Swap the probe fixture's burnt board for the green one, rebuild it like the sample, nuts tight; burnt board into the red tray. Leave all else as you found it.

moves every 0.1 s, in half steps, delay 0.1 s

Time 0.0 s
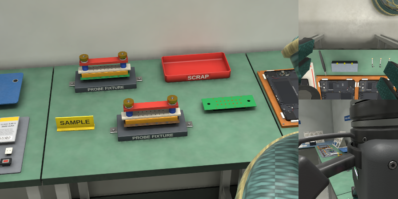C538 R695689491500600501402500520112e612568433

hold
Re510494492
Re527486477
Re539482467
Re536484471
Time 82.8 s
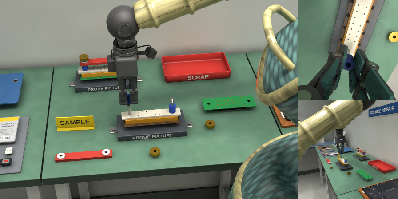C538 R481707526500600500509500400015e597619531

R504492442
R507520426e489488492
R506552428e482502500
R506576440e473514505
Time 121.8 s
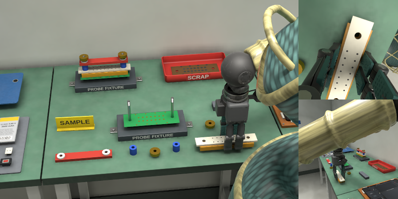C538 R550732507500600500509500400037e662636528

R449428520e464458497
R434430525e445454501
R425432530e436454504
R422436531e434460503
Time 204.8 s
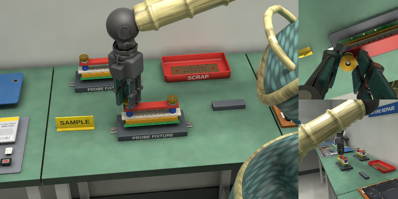C538 R480712527500600500573500432027e596624534

R496500497502610500500e489460475
R496500497500610500500
R496500497500608500500e486456471
R494500499502608500500e482454468
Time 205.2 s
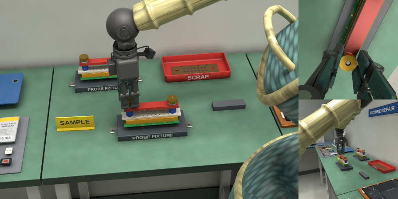C538 R480712527501600500500500400027e593615529

R494500499502610500500
R496500499502612500500e478450459
R496500499502614500500
R496500499502614500500e471448451
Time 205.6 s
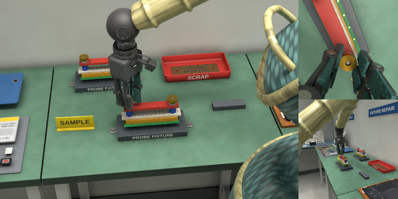C538 R480712526500600500426500433027e589605520

R496500499502614498500
R496500501502616500500e463448442
R498500502502620498500
R498500502502620498500e453450431
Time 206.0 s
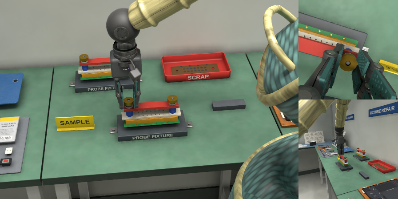C538 R480712526500600500401500514027e581594508

R498498500502620498500
R498498500502620498500e446456422
R500500500502596498510
R500500500500510498500
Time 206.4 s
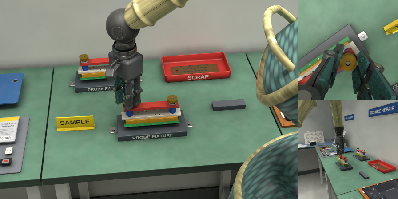C538 R480712526500600500444500583028e571585494

R500498500500424500500e531524547
R502500502500386500500
R502502502500380500500e548548575
R496500497500380500500
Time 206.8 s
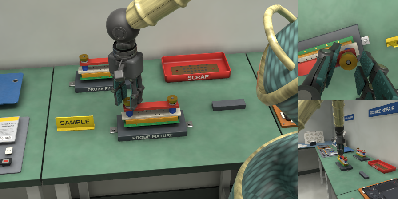C538 R480712526500600500404500526037e580592506

R498500500500382500500e542554567
R500500500498384500500
R500500500498386500500e533556558
R498500500500386500500
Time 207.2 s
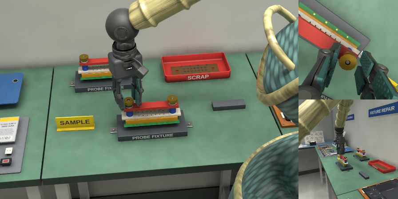C538 R480712526500600500418500443037e588603519

R500500500500386500500e525552546
R500500498500388500500
R500502500498390500500e519550538
R498502498498392500500
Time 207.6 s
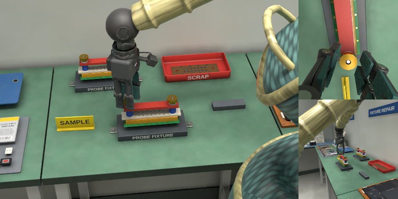C538 R480712527500600500489500401037e593614528

R498500500500392500500e514546531
R500500500500392500500
R500500500500392500500e513544527
R500500498500392500500
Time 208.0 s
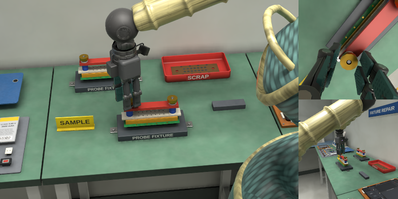C538 R480712527500600500564500424037e595623534

R500500498500392500500e510542522
R500500498500392500500
R500502500498394500500e506538520
R498500500498394500500
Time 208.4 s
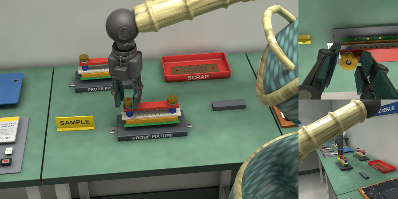C538 R480712527500600500600500494037e597632538

R498500500500396500500e503534515
R498500498500396500500
R500500498500396500500e504532513
R500500500500396500500
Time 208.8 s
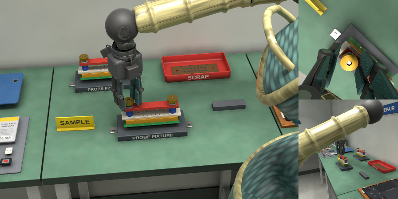C538 R480712526500600500575500566037e598638541

R500500500500410500500e504528511
R500500500500448500500
hold
hold
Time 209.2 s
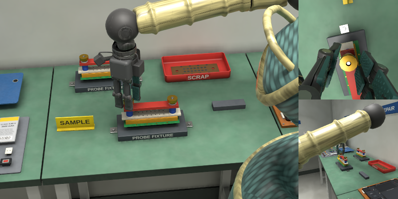C538 R480712527500600500541500591037e598642543

R498500498500544500484
R498500498500588500500e498476491
R500498498500604500500
R498498498500604500500e498472489
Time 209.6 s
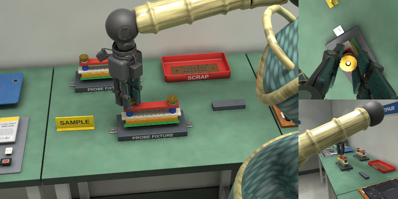C538 R480712527500600500580500559025e598638541

R498498498500604500500
R498498498500602502494e497470485
R498498498500604500500
R498498498500606500500e493468484
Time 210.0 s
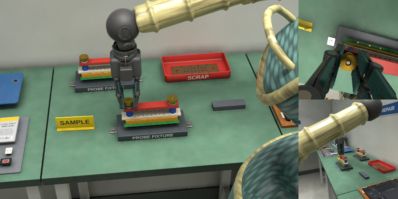C538 R480712527500600500599500486025e597631538

R496498497500608500500
R496498497500608500500e492462480
R496498497502610500500
R496498497502610500500e489460475
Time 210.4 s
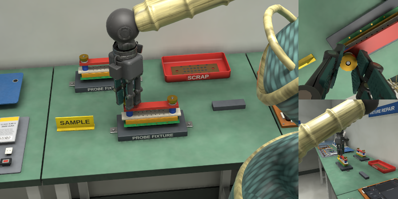C538 R480712527500600500557500418025e595623534

R496498497500608500500
R496498499500608500500e485458473
R496498497502608500500
R496498499502610500500e482452466
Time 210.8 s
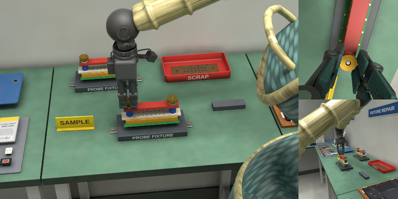C538 R480712527500600500480500402025e593614528

R496498499500612500500
R496498499500614500500e476450456
R496498499502614498500
R498498500502614500500e470448447
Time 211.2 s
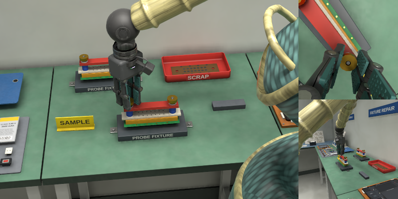C538 R480713527500600500413500450025e587603518

R498498500502616500500
R498498500500618498500e460446437
R498498500500620498500e454448434
R498498500502620498500e451450429
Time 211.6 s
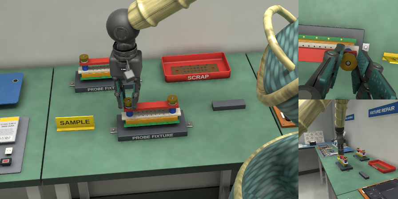C538 R480713527500600499406500535025e580592506

R498498500502620498500
R498498500502598498512e454464434
R498498500502510498500
R500496500500424500500e533526547
